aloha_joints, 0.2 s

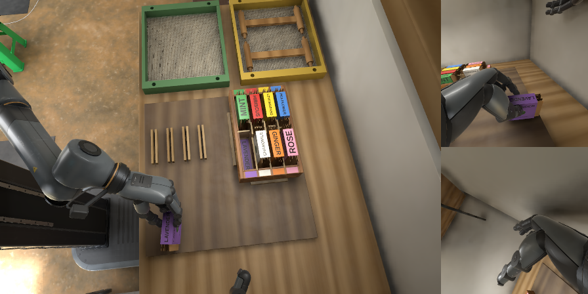R joints -18 7 -5 139 7 -39 102, 530 -242 336, 75 66 1, 64 -72 -26, 96, tips 17 -13 122, 29 106 123, 6 107 125, -18 107 121. L joints -21 12 -59 117 -38 -45 77, 358 -93 101, 17 -55 -82, -99 -9 -14, 10, tips 16 -27 123, 25 -64 124, 6 -44 70, -13 -40 62. Torso joints 798. Camera 471 -152 722, 3 34 -94, 99 -10 0
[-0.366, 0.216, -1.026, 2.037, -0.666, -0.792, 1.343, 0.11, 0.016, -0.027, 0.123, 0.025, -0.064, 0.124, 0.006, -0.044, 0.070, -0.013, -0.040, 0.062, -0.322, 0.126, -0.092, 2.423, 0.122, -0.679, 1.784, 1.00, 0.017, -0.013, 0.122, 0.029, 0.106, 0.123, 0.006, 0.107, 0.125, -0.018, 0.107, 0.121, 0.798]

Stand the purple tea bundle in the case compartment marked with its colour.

[-0.289, 0.237, -0.990, 2.148, -0.524, -0.925, 1.254, 0.00, 0.018, -0.036, 0.121, 0.024, -0.056, 0.122, 0.006, -0.044, 0.067, -0.013, -0.040, 0.059, -0.320, 0.125, -0.093, 2.420, 0.121, -0.680, 1.784, 1.00, 0.017, -0.013, 0.122, 0.029, 0.106, 0.124, 0.006, 0.107, 0.125, -0.018, 0.107, 0.121, 0.798]
